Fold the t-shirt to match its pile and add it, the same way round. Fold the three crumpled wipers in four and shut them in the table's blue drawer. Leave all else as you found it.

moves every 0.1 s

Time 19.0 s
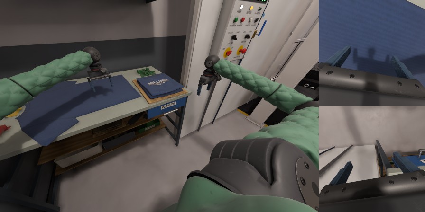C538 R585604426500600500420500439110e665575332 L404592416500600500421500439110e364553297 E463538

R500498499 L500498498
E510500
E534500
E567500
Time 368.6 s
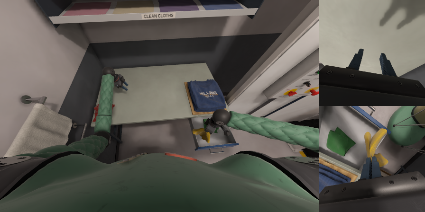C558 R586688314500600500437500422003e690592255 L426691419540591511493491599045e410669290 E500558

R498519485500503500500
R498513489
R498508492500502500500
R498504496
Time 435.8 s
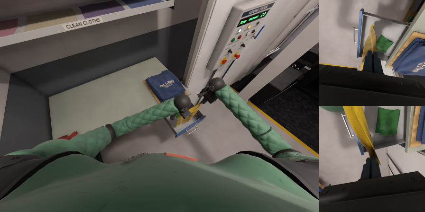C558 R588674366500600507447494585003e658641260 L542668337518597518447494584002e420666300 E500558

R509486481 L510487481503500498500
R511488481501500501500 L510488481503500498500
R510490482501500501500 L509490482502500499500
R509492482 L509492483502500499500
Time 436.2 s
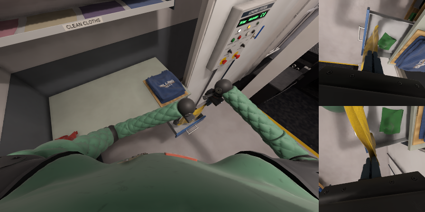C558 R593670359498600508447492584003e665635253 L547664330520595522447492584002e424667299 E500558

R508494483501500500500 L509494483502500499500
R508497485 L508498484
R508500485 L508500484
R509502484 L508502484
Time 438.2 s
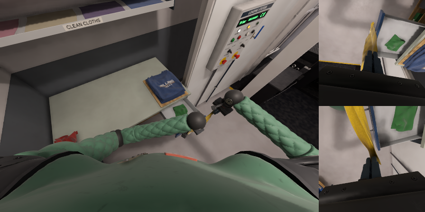C558 R602673343498600509447491584003e674624235 L556667314521595523447491584002e432671294 E500558

hold
hold
hold
hold
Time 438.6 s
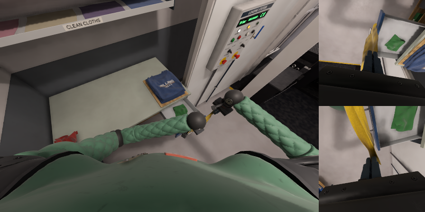C558 R602673343498600509447491584003e674624235 L556667314521595523447491584002e432671294 E500558

hold
hold
hold
hold
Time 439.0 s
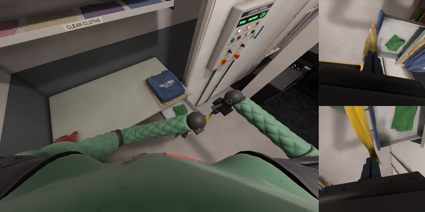C558 R602673343498600509447491584003e674624235 L556667314521595523447491584002e432671294 E500558

hold
hold
hold
hold
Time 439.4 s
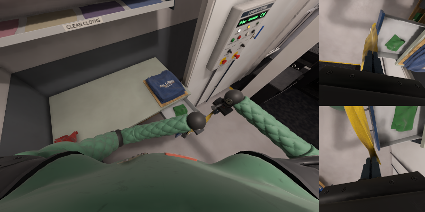C558 R602673343498600509447491584003e674624235 L556667314521595523447491584002e432671294 E500558

hold
hold
hold
hold
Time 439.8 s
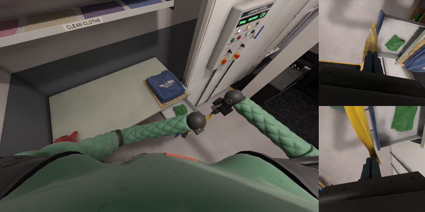C558 R602673343498600509447491584003e674624235 L556667314521595523447491584002e432671294 E500558

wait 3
R499502499 L499502499
R499506499 L499506499499500501500
R499511499499500500500 L498511499498500501500
R499513500 L498514500498500501500
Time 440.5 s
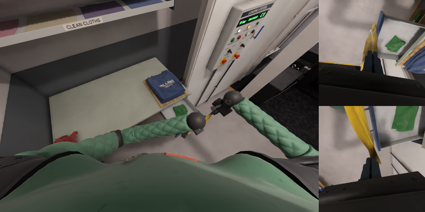C558 R602676343498600509447492584003e674625235 L556670315520595522447492584002e432671293 E500558

R499515501499500500500 L498516500498500501500
R499514501499500500500 L498514500498500502500
R497512504 L496512504498500502500
R494510508 L494510508498500502500
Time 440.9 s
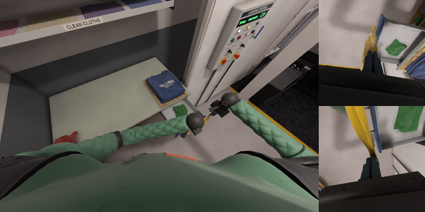C558 R602682345498600507447493584003e671628235 L556676316518597519447493585002e430672292 E500558

R490508513499500500500 L490508514
R488507517 L486508519499499501500
R486508519 L485509521498499501500
R486508519500501499500 L486508521498500502500
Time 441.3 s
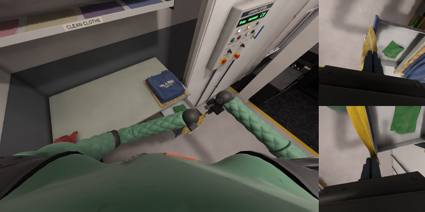C558 R598686351498600506446494584003e666635242 L551681323516597516446495584002e426671293 E500558

R487509518499501499500 L486509520498500502500
R488509517498500499500 L486511518497500501500
R488510517498500498500 L487512518497500500500
R488511517499500498500 L487512519497500500500
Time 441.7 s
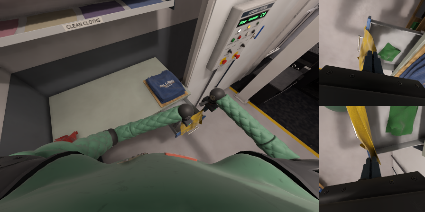C558 R593691359500600503447497585003e659642250 L546686331514598512447497585002e421669295 E500558

R489512515499500499500 L487512519497499501500
R489513516499500499500 L487513518497500501500
R490514514499500499500 L489515515498500501500
R490515513 L490516514499500501500
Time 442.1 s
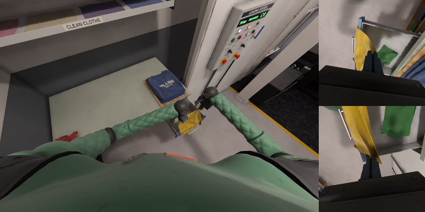C558 R589697366502600501447500585003e653647257 L541692339513599508447500585002e418668296 E500558

R491516512 L490517513
R491517512 L491517513500500501500
R492517511 L491518512499500501500
R492517511 L492518511499500501500
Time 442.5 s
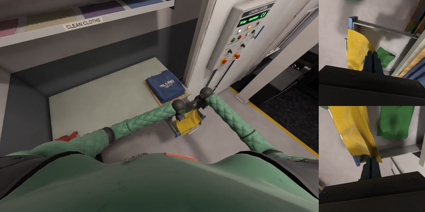C558 R585705371502600501447500585003e647651261 L538700345511599507447500585002e416667296 E500558

R492517510 L492518509499500501500
R493517509 L493517508500500502500e500497506
R493518508 L494518508
R494518508e489505512 L494517507499499501500
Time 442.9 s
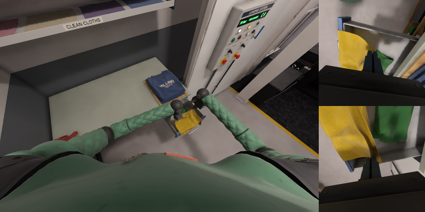C558 R583713375501600501447500585003e642654264 L535708349509599506447499585002e414666297 E500558

R494515508 L494515507499499501500
R494513509 L494513507499500501500
R493511509 L494511508
R492509510 L493509509500500501500
